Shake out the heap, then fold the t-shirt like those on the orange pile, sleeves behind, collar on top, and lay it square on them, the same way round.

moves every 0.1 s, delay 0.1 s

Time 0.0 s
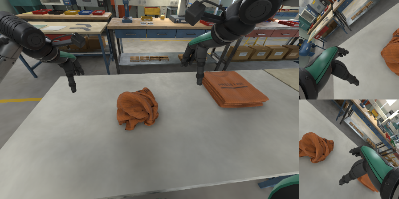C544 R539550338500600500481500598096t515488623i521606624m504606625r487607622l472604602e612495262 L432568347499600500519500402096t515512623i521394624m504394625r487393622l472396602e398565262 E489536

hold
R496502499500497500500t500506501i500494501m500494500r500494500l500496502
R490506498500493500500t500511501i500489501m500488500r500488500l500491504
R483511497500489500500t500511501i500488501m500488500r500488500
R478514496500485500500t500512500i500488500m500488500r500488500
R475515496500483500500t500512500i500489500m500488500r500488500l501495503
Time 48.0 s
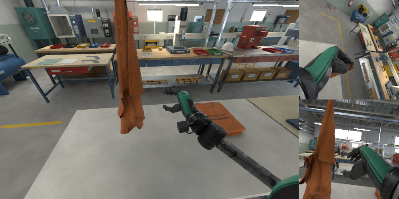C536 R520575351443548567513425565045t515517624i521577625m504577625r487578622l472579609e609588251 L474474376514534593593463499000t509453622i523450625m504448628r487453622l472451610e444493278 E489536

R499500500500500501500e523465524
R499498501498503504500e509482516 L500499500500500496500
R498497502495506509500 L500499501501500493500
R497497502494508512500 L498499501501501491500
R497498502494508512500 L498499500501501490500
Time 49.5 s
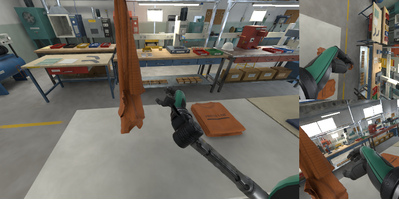C536 R515571354446537576569468565045t515517624i521577625m504577625r487578622l472579609e586603260 L473474377527522594569428497000t508452622i523451625m504448628r487453622l472451610e437497280 E489536

R496497501494508512500e471511506 L499499500501501490500e495507504
R496497501494508512500e470510505 L498500500501500491500e498513508
R496496501494508512500e470508506 L499500500501500491500e501518511
R496496501494508512500e470506506 L499500500501500491500i495526486e503520513
R496497500494507509500e474504504 L498500500500500492500e504517510
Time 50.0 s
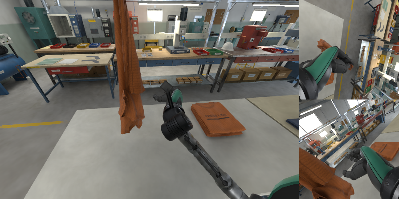C536 R513569355450534579583492556045t515517624i521577625m504577625r487578622l472579609e571607262 L472474377531516594556417495000t508452622i522451625m504447628r487453622l472451610e436504284 E489536

R497497500496505507500e481502504 L498500500500500494500
R499498500498503504500 L499499500
L500499499501500499500
hold
hold
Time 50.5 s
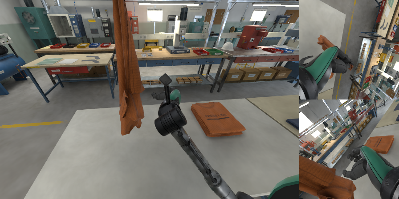C536 R512569355452534581586500552045t515517624i521577625m504577625r487578622l472579609e566608263 L472474377532514594551414495000t508452622i522451625m504447628r487453622l472451610e436506286 E489536

hold
hold
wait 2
R500500499
hold
hold
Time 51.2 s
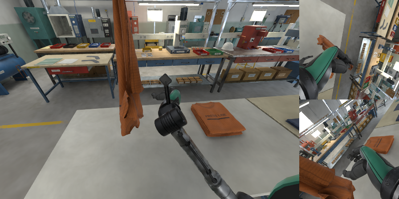C536 R512569355451534581586500552045t515517624i521577625m504577625r487578622l472579609e566608263 L472474378532514594551414495000t508452622i522451625m504447628r487453622l472451610e436506286 E489536

hold
hold
hold
hold
hold
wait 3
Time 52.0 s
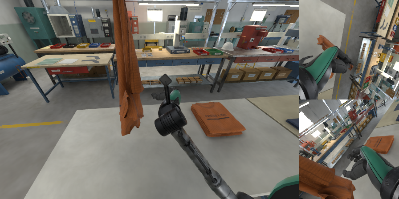C536 R512569355451534581586500552045t515517624i521577625m504577625r487578622l472579609e566608263 L472474377532514594551414495000t508452622i522452625m504447628r487453622l472451610e436506286 E489536

hold
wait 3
R493498499500501500500t500497500i500503500m500503500r500503500l500503500
R486496498499502500500t500492500i500508500m500507500r500507500l500507500
R479495498499504500500l500507500e481496517
R474495498499505499500e482492523
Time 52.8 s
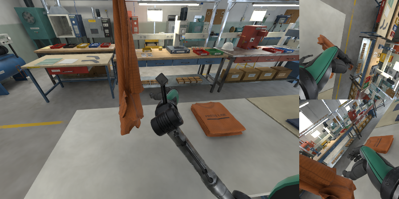C536 R508568355453535581587500550054t515512624i521582625m504582625r487582622l472584609e560607267 L472474378532514594551414495000t508452622i522452625m504447628r487453622l472451610e436506286 E489536

R472496499499506499500e476492522
R472496501498506500500e469492516
R472498504498506500500 L500500500
R473499508499506499500
R477504513499506499500
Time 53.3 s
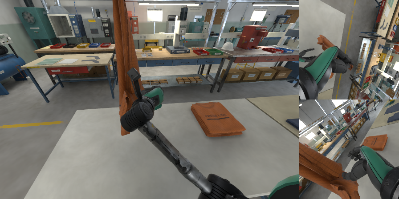C536 R494566356463537585592500540060t515509624i521584625m504584625r487585622l472587609e545603275 L472474378532514594551414495000t508452622i522452625m504447628r487453622l472451610e436506286 E489536

R482506516500505500500e485490514
R488507515500503500500e495490516
R495506512500502500500e500493513
R499504507e501496506
R500501502
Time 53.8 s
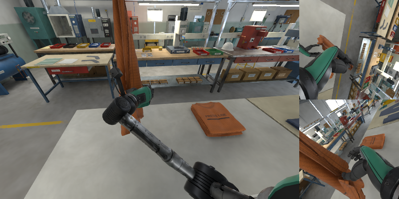C536 R488569363470537588595499533060t515509624i521584625m504584625r487585622l472587609e542599281 L472474378532514594551414495000t508452622i522452625m504447628r487453622l472451610e436506285 E489536

hold
hold
hold
hold
hold
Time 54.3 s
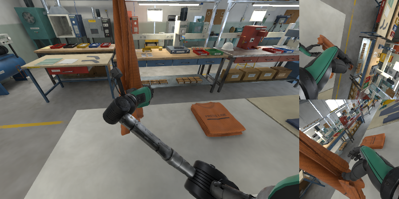C536 R488570363470537588594500533060t515509624i521584625m504584625r487585622l472587609e542599282 L472474378532514594551414495000t508452622i522452625m504447628r487453622l472451610e436506286 E489536

hold
hold
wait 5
R499501503
R498502507
R497503511
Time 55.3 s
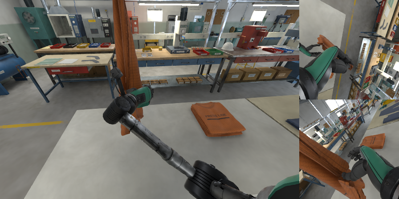C536 R487570364470537588594500533060t515509624i521584625m504584625r487585622l472587609e541599282 L472474378532514594551414495000t508452622i522452625m504447628r487453622l472451610e436506286 E489536

R496505513
R495505514
R496505513
R497503511499500501500e499495507
R498503507e502494509
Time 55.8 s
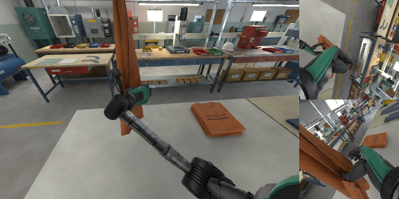C536 R485573371470537588594500533060t515509624i521584625m504584625r487585622l472587609e540597284 L472474378532514594551414495000t508452622i522452625m504447628r487453622l472451610e436506286 E489536

R499501504500500500500
hold
hold
hold
R500500499
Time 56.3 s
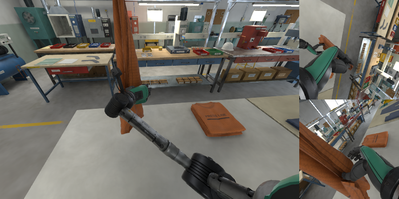C536 R485573373470538588594500533060t515509624i521584625m504584625r487585622l472587609e540596286 L472474378532514594551414495000t508452622i522452625m504447628r487453622l472451610e436506286 E489536

hold
R500500499
hold
hold
hold
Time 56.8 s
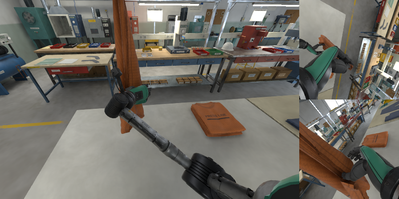C536 R485573373470538587594500533060t515509624i521584625m504584625r487585622l472587609e540596285 L472474378532514594551414495000t508452622i522452625m504447628r487453622l472451610e436506286 E489536

hold
hold
hold
hold
hold
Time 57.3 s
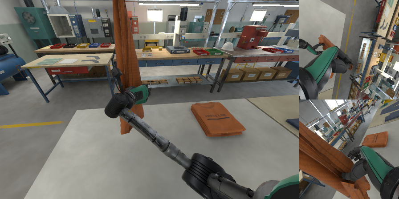C536 R485573373470538587594500533060t515509624i521584625m504584625r487585622l472587609e540596285 L472474378532514594551414495000t508452621i522452625m504447628r487453622l472451610e436506286 E489536

hold
hold
R500500500t500505500i500497500m500497500r500497500l500497500
R500500501t500507500i500495500m500495500r500495500l500494500
Ri500495500m500495500r500495500
Rt500505500i500495500m500495500r500495500l500495500
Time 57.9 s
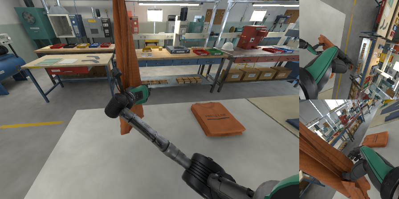C536 R485573373470538587594500533052t515514624i521581625m504581625r487581622l473582609e540596286 L472474378532514594551414495000t508452621i522452625m504447628r487453622l472451610e436506286 E489536

Rt500504500i500495500m500495500r500495500l500495500
Ri500495500m500495500r500495500l500495500
Rt500503500i500495500m500495500r500495500l500495500
Rt500503500i500495500m500495500r500495500l500495500
Rt500504500i500495500m500495500r500495500l500495500
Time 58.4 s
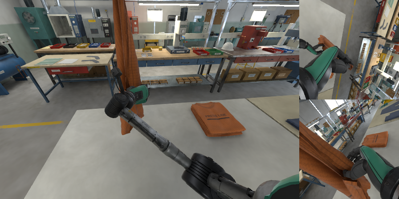C536 R485573373470538587594500533039t515519624i521574625m504573625r487574622l473575609e540596286 L472474378532514594551414495000t508452621i522452625m504447628r487453622l472451610e436506286 E489536

Ri500495500m500495500r500495500l500495500
Rt500504500i500495500m500495500r500494500l500495500
Rt500504500i500495500m500495500r500495500l500495500
Rt500504500i500495500m500495500r500494500l500495500
Rt500504500i500495500m500495500r500494500l500495500
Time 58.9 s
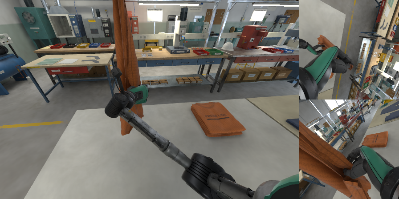C536 R485573373470538587594500533026t515524624i521566625m504565625r487566622l473567609e540596286 L472474378532514594551414495000t508452621i522452625m504447628r487453622l472451610e436506286 E489536

Rt500504500i500495500m500495500r500494500l500495500
Rt500504500i500495500m500495500r500494500l500495500
Rt500504500i500495500m500495500r500494500l500495500
Rt500505500i500495500m500495500r500494500l500495500
Rt500505500i500495500m500495500r500494500l500495500
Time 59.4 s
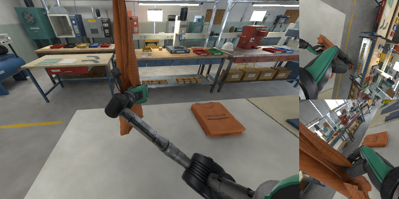C536 R485573373470538587594500533013t515530624i521558626m504558626r487556622l473559609e540596286 L472474378532514594551414495000t508452621i522452625m504447628r487453622l472451610e436506286 E489536

Rt500505500i500494500m500495500r500494500l500495500
Rt500505500i500494500m500494500r500494500l500495500
Rt500505500i500494499m500494499r500495499l500495500
Rt500505500i500493498m500494499l500495500
Rt500507499
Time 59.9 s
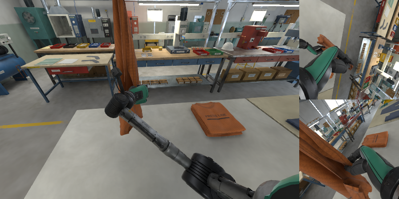C536 R485573373470538587594500533001t515535625i521552626m504551626r487548622l473552609e540596286 L472474378532514594551414495000t508452621i522452625m504447628r487453622l472451610e436506286 E489536

Rt501513496i499493498m500496498
Rt503530487i497484493m501491495
Rt506544476i496475488m501486492
Rt506546472i495474486m502485491
Rt505546472i493475487m501484491
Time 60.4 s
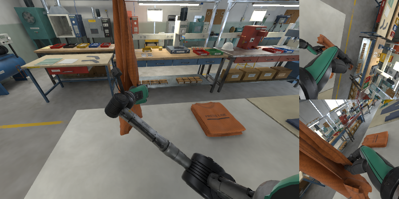C536 R485573373470538587594500533000t517537625i524550626m505550626r487547621l473549609e540596286 L472474378532514594551414495000t508452621i522452625m504447628r487453622l472451610e436506286 E489536

Ri495474486
R502499500500500499500 L500499499500500502500
R506498499500498497500 L499499499500500505500
R510497499500497495500 L498499498500500509500
R514495498500496493500 L497500497500500514500
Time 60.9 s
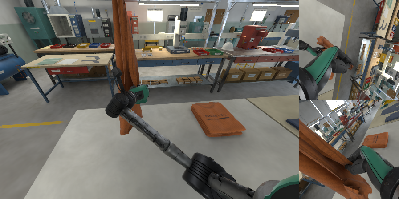C536 R487573373469539587594498534000t515538624i522551626m503549626r487547621l473549609e543596286 L471474378532515594555417495000t508452621i522451625m504447628r487453622l472451610e437506285 E489536

R516493499500495492500 L496500497500499516500
R517492499500494491500 L496500497500499516500
R516491499500494491500 L495500497499500516500
R516490499500495491500 L494500496499500516500
R515490500500495491500 L494500496500500516500
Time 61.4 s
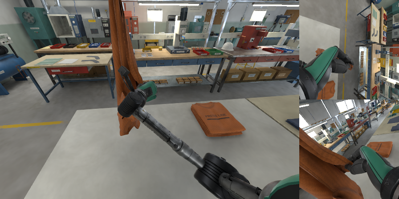C536 R495570372467544584589484543000t515538624i522551626m503549626r487547621l473549609e553597286 L469475376526525593577436496000t508452622i522451625m504447628r487453622l472451610e436504285 E489536

R514489500500494491500e521496505 L494501496500500517500
R514488500500494492500e521495506 L494501496500500517500
R514487500500495492500 L494501496500500516500
R513487501500495491500 L493501497500499516500
R513487501500495491500 L493501496500500516500
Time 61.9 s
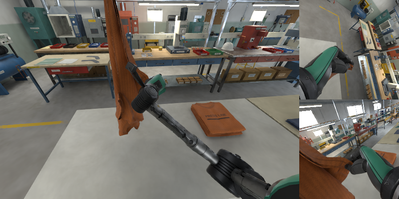C536 R502564372467550580580470552000t515538624i522551626m503549625r487547621l473549609e563594289 L465476374517531593592462496000t508452622i522451625m504447628r487453622l472451610e433504284 E489536

R512487502500495491500 L493501496499501516500
R512486502500494492500 L492501496498502516500
R512485502500494492500 L492501496497503515500
R512483502500495492500 L491501496496503515500
R512482503500495491500 L491501496496504515500
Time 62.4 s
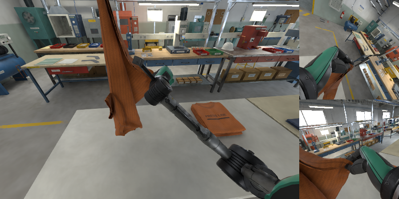C536 R509557373467555577569459559000t515538624i522551626m503549625r487547621l473549609e571590291 L461477372510539592599490493000t508452622i523451625m504448628r487453622l472451610e427504283 E489536

R512481503500495491500e516486508 L490501495496504515500
R512479503500495492500 L490502495495504515500
R512478504500494492500 L490501495495504515500
R511478504500494491500 L490502495496505515500
R510477503500495491500 L489502495496505515500e483498491
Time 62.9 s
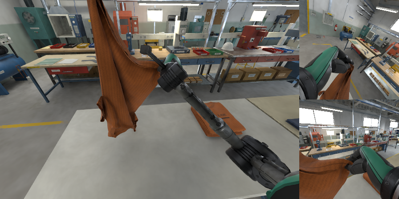C536 R515547376469560573556449565000t516538624i522551626m503548625r487547621l473549609e578583295 L455478370504548587598517486000t509452622i523451625m504448628r487453622l472451610e420505280 E489536

R509476502500495492500 L489502495496504515500
R508476502500495492500t506544473 L489501494496504515500
R507476502500495492500 L489503494496504515500
R506475502500494491500 L489503495496504515500
R504475501500494491500 L489503496495505515500
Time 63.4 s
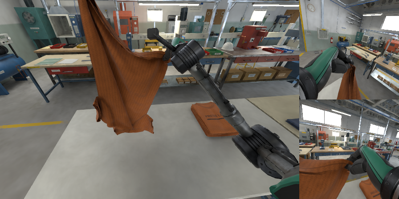C536 R520535377472565570541442570000t516538624i522551626m503548625r487547621l473549609e581575300 L449480367497555584588542476000t509452622i523450626m504448628r487453622l472451610e412505276 E489536

R501476500500495492500e504480510 L489502495495506514500
R500476500500495492500e502481510 L489502495495508513500
R500475499501495492500e500482509 L489502495494509512500
R499475499500495492500 L488503495494509512500
R499474499500495492500 L488503495494510512500
